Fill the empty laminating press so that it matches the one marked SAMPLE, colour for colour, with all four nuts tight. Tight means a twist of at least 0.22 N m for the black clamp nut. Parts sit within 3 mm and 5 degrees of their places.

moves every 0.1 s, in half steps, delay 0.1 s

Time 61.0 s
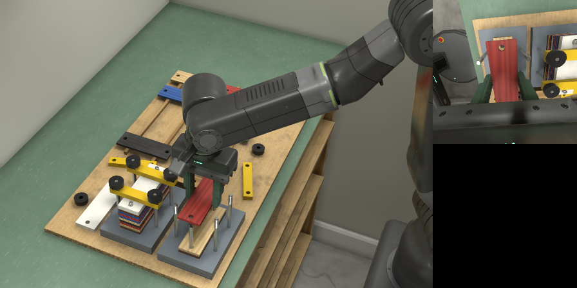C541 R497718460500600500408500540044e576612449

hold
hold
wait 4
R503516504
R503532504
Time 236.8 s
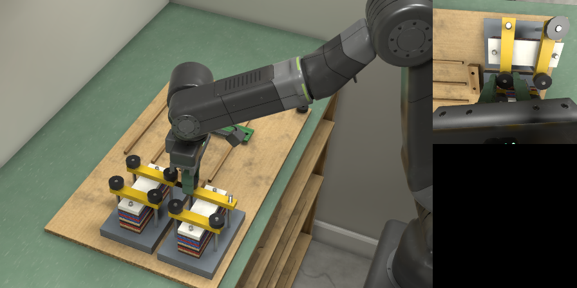C541 R491721472500600500461500408028e568615453

R503498499500622500500
R503498499500622500500
R503498499500622500500
R503498499500622500500
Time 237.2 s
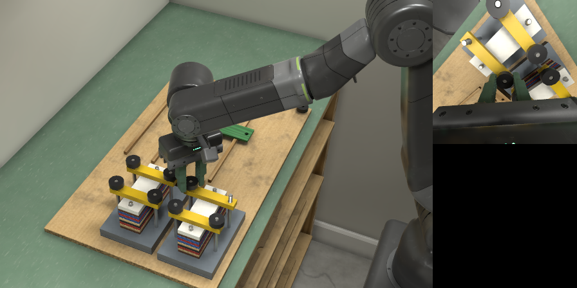C541 R491721472500600500404500472028e568615453

R503498499500624500500
R503498499500624500500
R503498499500622500500
R503498499500622500500
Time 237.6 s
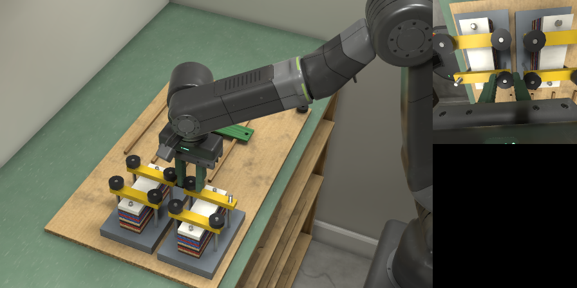C541 R491721472500600500419500558028e568615453

R503498499500622500500
R503498499500622500500
R503498499500622500500
R503498499500624500500
